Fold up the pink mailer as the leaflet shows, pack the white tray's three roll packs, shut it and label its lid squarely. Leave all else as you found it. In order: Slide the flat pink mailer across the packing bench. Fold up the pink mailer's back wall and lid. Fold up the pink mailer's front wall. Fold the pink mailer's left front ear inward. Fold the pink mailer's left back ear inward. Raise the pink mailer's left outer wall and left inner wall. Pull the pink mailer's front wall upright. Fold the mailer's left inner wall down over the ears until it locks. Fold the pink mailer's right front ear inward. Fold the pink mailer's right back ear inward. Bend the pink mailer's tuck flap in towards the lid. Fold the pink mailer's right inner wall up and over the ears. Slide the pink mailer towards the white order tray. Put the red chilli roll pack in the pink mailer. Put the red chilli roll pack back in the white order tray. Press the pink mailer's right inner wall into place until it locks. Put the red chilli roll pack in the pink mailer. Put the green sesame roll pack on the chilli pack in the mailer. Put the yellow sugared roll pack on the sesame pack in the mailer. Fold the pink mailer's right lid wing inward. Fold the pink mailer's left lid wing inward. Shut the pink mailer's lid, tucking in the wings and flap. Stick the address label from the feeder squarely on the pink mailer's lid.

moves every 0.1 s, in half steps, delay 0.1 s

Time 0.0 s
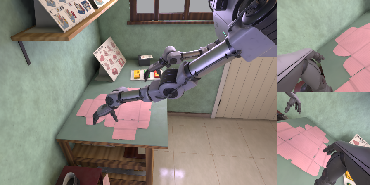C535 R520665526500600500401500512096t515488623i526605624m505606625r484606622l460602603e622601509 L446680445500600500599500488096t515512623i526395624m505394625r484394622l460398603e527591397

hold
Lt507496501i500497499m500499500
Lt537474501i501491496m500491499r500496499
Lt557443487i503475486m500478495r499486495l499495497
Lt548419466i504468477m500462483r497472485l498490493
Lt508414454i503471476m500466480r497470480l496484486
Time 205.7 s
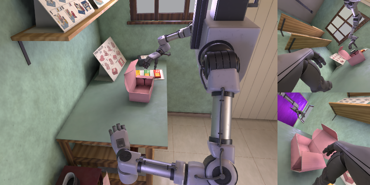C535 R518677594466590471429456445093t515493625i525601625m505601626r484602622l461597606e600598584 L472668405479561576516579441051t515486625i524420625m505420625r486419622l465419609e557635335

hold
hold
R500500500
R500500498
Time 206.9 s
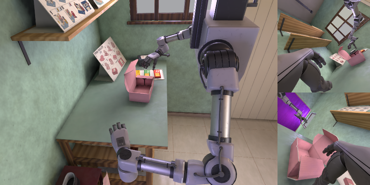C535 R516676591463587466436450441093t515493625i525601625m505601626r484602622l461597606e600602585 L472668407480561576516579441051t515486625i524420625m505420625r486419622l465419609e557635337

R497500482 B501492498
R495500483500498500500 B501491498
R495500481 B501491498
R493500475 B501490498
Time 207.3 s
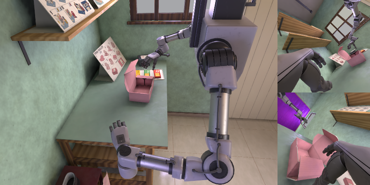C535 R516675591463587466436450442093t515493625i525601625m505601626r484602622l461597606e602600588 L472668411480561576515579441051t515486625i524420625m505420625r486419622l465419609e557635340

R493500475 B501489498
R493500475 B501488498
R495500472500498500500 B501487498
R494500471 B502487497
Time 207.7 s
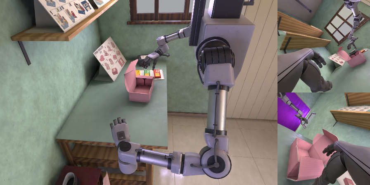C535 R515676590463587466436450442093t515493625i525601625m505601626r484602622l461597606e603599593 L472668416480561577515579441051t515486625i524420625m505420625r486419622l465419609e556635345

R494498469 B502486497
R491498467 B502485497
R493500467500498500500 B502485497
R493500467 B502484497
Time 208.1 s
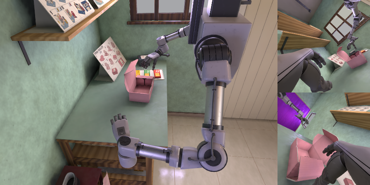C535 R515675590463587466436450442093t515493625i525601625m505601626r484602622l461597606e605598599 L472667422481561577514579440051t515486625i524420625m505420625r486419622l465419609e556635351

R492500463 B502484497
R492500463500498500500 B501483497
R492500463 B501483496
R491500461 B502483496
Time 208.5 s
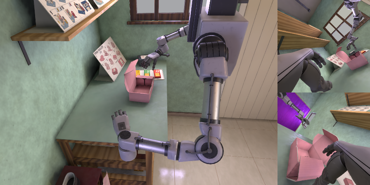C535 R515676590463587466436450441093t515493625i525601625m505601626r484602622l461597606e608598605 L472667430482561577514579440051t515486625i524420625m505420625r486419622l465419609e555635358

R491500463500498500500 B502483496
R490500459 B502482497
R492500459 B502482497
R492500461500498500500 B503482496
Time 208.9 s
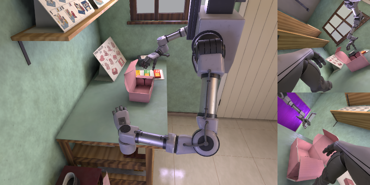C535 R515676590463587466436450441093t515493625i525601625m505601626r484602622l461597606e611600611 L472667438483561577513579440051t515486625i524420625m505420625r486419622l465419609e555635365

R490498459 B502482496
R490498459 B502481496
R492500461500498500500 B502482497
R491500459 B502482496
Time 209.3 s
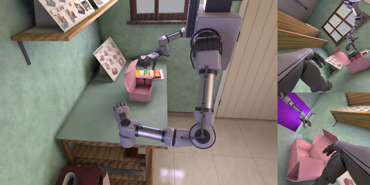C535 R515675590463587466436450441093t515493625i525601625m505601626r484602622l461597606e614603617 L472667447483561577513579440051t515486625i524420625m505420625r486419622l465419609e554635373

R489500459 B502482496
R492500461 B502482496
R492500461500498500500 B502482497
R490500461 B502482497
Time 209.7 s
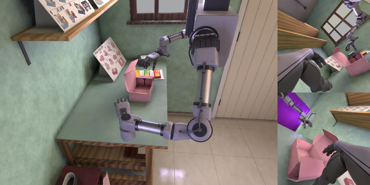C535 R516676590463587466436450442093t515493625i525601625m505601626r484602622l461597606e618608621 L473668456484561577512579440051t515486625i524420625m505420625r486419622l465419609e554635381

R492500463 B502483497
R491500461500498500500 B502483496
R493500465 B502484497
R491500465 B502485497
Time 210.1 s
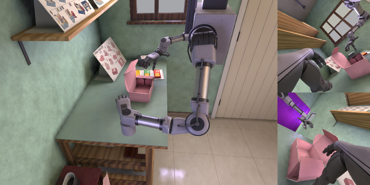C535 R516676590464587466436450441093t515493625i525601625m505601626r484602622l461597606e622616623 L474668464485561578511579440051t515486625i524420625m505420625r486419622l465419609e554635389

R491498467 B502485497
R493500467 B502486497
R493500468501498502500 B502486497
R494500470 B501487497
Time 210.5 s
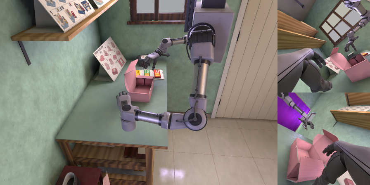C535 R515676590464587466436450442093t515493625i525601625m505601626r484602622l461597606e625625622 L474667470486561578511579440051t515486625i524420625m505420625r486419622l465419609e554635395

R494500470500498500500 B501487497
R495500474 B501488498
R494500477 B501489498
R494498477 B501490498
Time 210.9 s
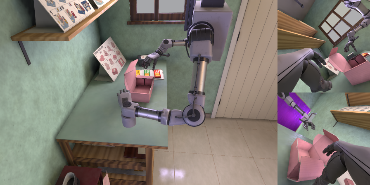C535 R516676590463587466436450441093t515493625i525601625m505601626r484602622l461597606e627632620 L475668478486561578510579440051t515486625i524420625m505420625r486419622l465419609e554635401

R495500479 B501490498
R495500480500498500500 B501491498
R497500484 B501492498
R496500484 B501493499
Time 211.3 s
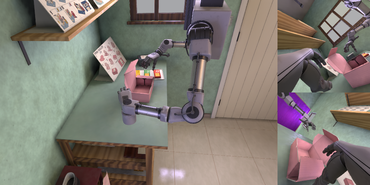C535 R515676590463587466436450441093t515493625i525601625m505601626r484602622l461597606e627637618 L475668482487561578510579440051t515486625i524420625m505420625r486419622l465419609e554635405

R497500486 B501494499
R498500488 B501495499
R498500490 B501496499
R498500494 B500497500
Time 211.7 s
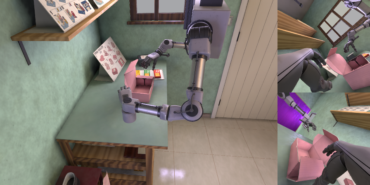C535 R515676590463587466436450441093t515493625i525601625m505601626r484602622l461597606e627640616 L475668485487561578510579439051t515486625i524420625m505420625r486419622l465419609e554635408

R499500496
B500499500
R499500498
hold
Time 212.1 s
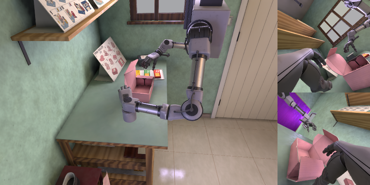C535 R515676590463587466436450441093t515493625i525601625m505601626r484602622l461597606e627641616 L475668486487561578510579439051t515486625i524420625m505420625r486419622l465419609e554635409

hold
hold
hold
Rt500499500i500502500m500501500r501494500l500501500
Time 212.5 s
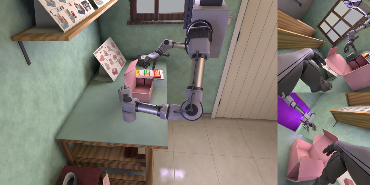C535 R515676590463587466436450441093t515493625i525601625m505601626r484602622l461597606e627641616 L475668486487561578510579439051t515486625i524420625m505420625r486419622l465419609e554635409

Rt500497499i500503500m500502500r503468495l503484504
Rt500496499i500504499m500504500r504446474l510454496
Rt500496499m500504500r503450450l511443470
Rr501474456l507462454
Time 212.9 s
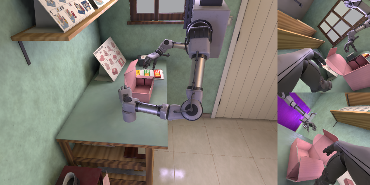C535 R515676590463587466436450441096t515489624i526604625m505604626r488554605l469561607e627641616 L475668486487561578510579439051t515486625i524420625m505420625r486419622l465419609e554635409

Rl502489462
Rr500499493l499502483
Rr500501495l500501494
R500504500498494501500t500503501i500497501m500497500r500501496 L509502512496504499500t500495500i500503500m500503500r500503500l501503500
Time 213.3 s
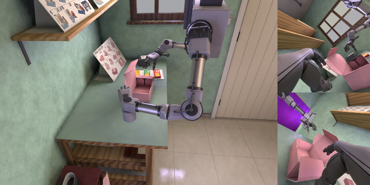C535 R515676590463587466436450441096t515488623i526606624m505606626r489539570l473538561e627641616 L475668486487561578510579439051t515486625i524420625m505420625r486419622l465419609e554635409

R503514503491482505500t500506501i499494501m500494499 L524508538487514500500t500493500i499507500m500507500r501507500l501506500
R505520507488470509500t500509501i499491501m500491500 L538514563482524502500i500505500m500505500l502509500
R505522509486466509500t500510500i499490500m500490500 L541516572480526503500t500495500i500505500m500505500r500505500l501504500
R504522505484466510500t500510500i499490500m500490500 L542514570477528502500t500499500i500501500m500501500r500505500l501504500
